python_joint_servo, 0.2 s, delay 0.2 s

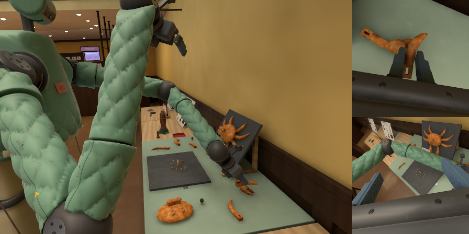R joints 42 43 0 134 -83 86 21, 585 -231 1520, 36 82 -45, 79 -52 -32, 110. L joints 76 8 -111 76 40 -66 -79, 899 -120 933, 60 11 -80, 18 -98 0, 21. Torso joints 910. Camera 527 -973 1469, 9 97 -24, 99 -11 -6
right.servo_j([0.727, 0.748, 0.004, 2.332, -1.452, 1.502, 0.362])
right.gripper.move(0.110)
left.servo_j([1.334, 0.134, -1.931, 1.322, 0.696, -1.154, -1.383])
left.gripper.move(0.021)
torso.move(0.910)

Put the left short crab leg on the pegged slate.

right.servo_j([0.723, 0.749, 0.007, 2.330, -1.451, 1.502, 0.358])
left.servo_j([1.331, 0.270, -1.929, 1.558, 0.662, -1.350, -1.166])
left.gripper.move(0.019)
